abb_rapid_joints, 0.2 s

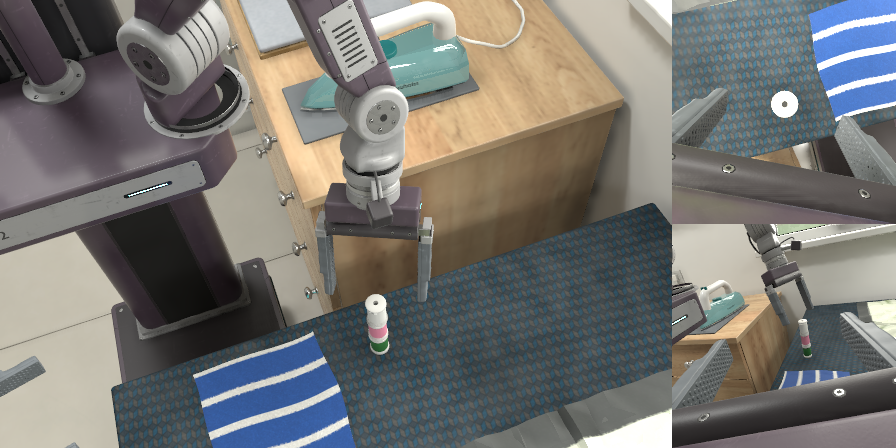R joints 14 68 72 63 105 32, 437 -52 275, -28 96 -8, 96 29 4, 110. L joints 41 29 132 58 20 58, 351 336 152, 29 -14 -95, -45 -89 0, 110. Torso joints 678. Camera 810 219 954, -58 10 -81, 31 95 -10
T_ROB_R: MoveAbsJ [14.3,68.3,72.2,62.5,105.1,31.9], vmax, fine, tool0;
T_ROB_R: g_MoveTo 110.0;
T_ROB_L: MoveAbsJ [40.7,29.5,131.6,57.5,20.5,57.9], vmax, fine, tool0;
T_ROB_L: g_MoveTo 109.9;
Set_torso [678.3];

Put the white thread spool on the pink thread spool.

T_ROB_R: MoveAbsJ [14.3,68.3,72.1,62.6,105.1,32.0], vmax, fine, tool0;
T_ROB_L: MoveAbsJ [43.1,21.9,131.6,42.5,26.2,71.8], vmax, fine, tool0;
